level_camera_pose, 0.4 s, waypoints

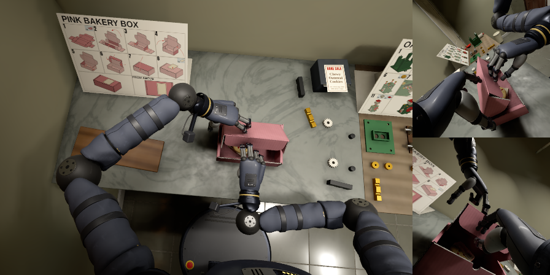R 136 816 173, 6 64 76, 6 -76 64, 15, tips 15 32 124, 24 62 125, 6 62 126, -10 40 66, -22 39 59. L 82 783 240, 17 98 -7, -98 18 5, 96, tips 15 12 122, 23 -100 125, 6 -106 125, -10 -40 66, -22 -39 59. Base. Camera 947, 1 97 26, 100 -1 0
R534704293506564576506424564015t500500500i500500500m500500500r500500500l500500500 L521696310517598493402518505096t500500500i500500500m500500500r500500500l500500500 B500500500

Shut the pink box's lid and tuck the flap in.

R533710289506565576506424565016i501504501 L519700304517598492402518505096i501507502
